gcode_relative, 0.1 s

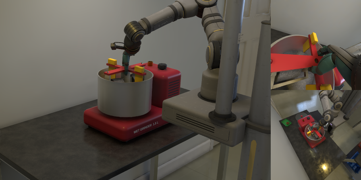R 452 97 256, 2 4 -100, 76 -65 -1, 32, tips 13 19 104, 19 64 106, 5 63 104. Base. Camera -679 1227 731, 65 -69 -33, -72 -70 4

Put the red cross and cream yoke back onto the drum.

G91 G1 X0.2 Y0.2 Z-5.5 A-0.1 B-0.2 C0.0 S17.2
